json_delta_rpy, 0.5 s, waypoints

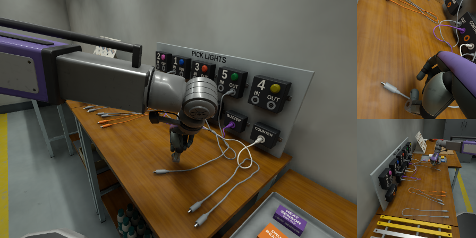R 513 -326 53, -15 -5 -99, 56 82 -13, 6, tips 17 30 104, 18 65 105, 7 36 87, -9 31 78, -18 33 70. Base. Camera 232 -633 390, 61 65 -46, 75 -66 6

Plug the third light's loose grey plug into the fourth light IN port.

{"arm": {"position": {"x": -10.7, "y": -9.0, "z": -7.0}, "rotation": {"roll": -0.1, "pitch": 0.6, "yaw": 1.0}, "thumb": {"thumb_x": 0.0, "thumb_y": -0.3, "thumb_z": 0.2}, "index": {"index_x": -0.4, "index_y": 0.3, "index_z": 0.0}, "middle": {"middle_x": -0.9, "middle_y": 0.4, "middle_z": -0.6}, "ring": {"ring_x": -0.2, "ring_y": -0.4, "ring_z": -0.9}, "little": {"little_x": 0.5, "little_y": -0.2, "little_z": -0.3}}, "base": {"forward": -0.1, "left": 0.0, "turn_left": 0.0}}
